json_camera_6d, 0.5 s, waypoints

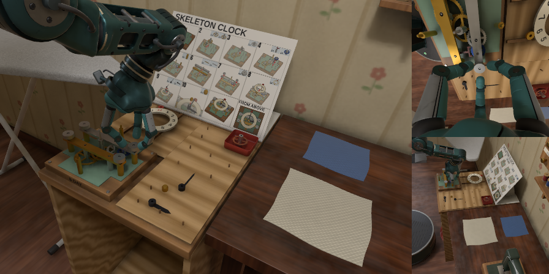R -159 5 678, -8 80 59, 90 -20 40, 30, tips 0 -23 152, 20 12 153, -20 12 152. Base. Camera 1263, 9 -81 -58
{"arm": {"position": [-0.159, 0.005, 0.678], "rotation": [-0.435, -0.563, 0.703, 0.897, -0.198, 0.396], "gripper": 0.030, "thumb": [0.000, -0.023, 0.152], "index": [0.020, 0.012, 0.153], "middle": [-0.020, 0.012, 0.152]}, "base": [0.000, 0.000, 0.000]}

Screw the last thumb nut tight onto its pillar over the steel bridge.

{"arm": {"position": [-0.160, 0.005, 0.678], "rotation": [-0.996, -0.057, -0.066, -0.020, -0.588, 0.809], "gripper": 0.030, "thumb": [0.000, -0.023, 0.152], "index": [0.020, 0.011, 0.153], "middle": [-0.020, 0.012, 0.152]}, "base": [0.000, 0.000, 0.000]}
